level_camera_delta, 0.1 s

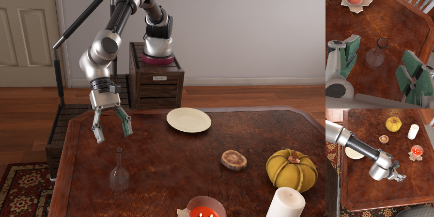R -114 520 690, 33 71 -62, -88 0 -47, 75. Camera 695, 3 52 86, 100 -7 0

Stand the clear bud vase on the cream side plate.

R506514489500500500490
